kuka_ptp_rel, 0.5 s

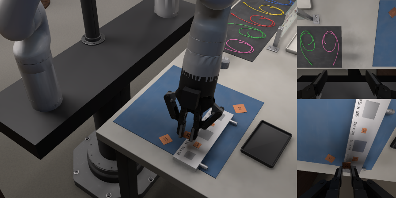R joints 22 32 9 102 13 48 -103, 506 -282 61, 4 -25 -97, 98 18 0, 19. L joints 27 18 -11 106 4 57 140, 373 103 145, 0 0 -100, 0 -100 0, 85. Camera 711 -723 604, -42 59 -69, 82 58 0

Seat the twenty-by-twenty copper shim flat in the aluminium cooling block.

R: PTP_REL {A1 -3.06, A2 4.75, A3 2.32, A4 -4.35, A5 -2.69, A6 0.77, A7 -2.44}
R: GRIP(17.0)
